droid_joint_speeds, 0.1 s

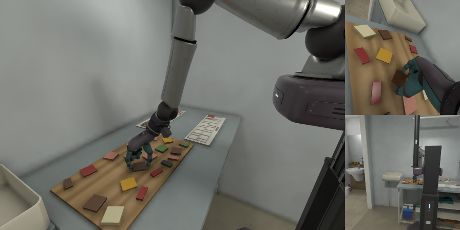R joints -18 74 -8 92 -48 -30 26, 547 175 827, 0 0 -100, 73 68 0, 33, tips 15 13 124, 15 80 125, 6 44 74, -10 40 66, -21 39 59. Torso joints 861. Base. Camera 211 548 1212, 44 -83 -35, -88 -48 2

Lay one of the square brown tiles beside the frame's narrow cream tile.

[0.00, 0.00, 0.00, 0.00, 0.00, 0.00, 0.00, 0.71, 0.000, 0.000, 0.000, 0.000, -0.011, 0.000, 0.000, 0.000, 0.000, 0.000, 0.000, 0.000, 0.000, 0.000, 0.000, 0.000, 0.000, 0.000, 0.00]
